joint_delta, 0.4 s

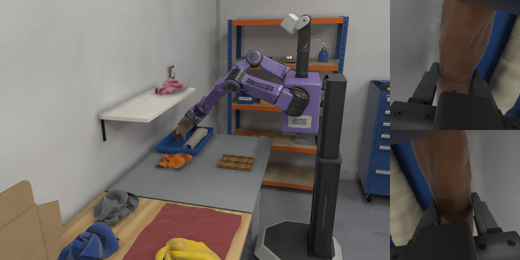R joints 123 7 26 86 -104 -29 19, 694 -131 118, 71 0 -71, 71 -1 71, 53. L joints 113 -4 40 72 -91 -46 14, 693 4 119, 70 1 -71, -71 0 -70, 52. Torso joints 734. Base. Camera 57 1772 732, 29 -90 -32, -95 -30 -3

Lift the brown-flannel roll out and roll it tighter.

R610546501655622481422494 L583532540644604440499494 B500500500
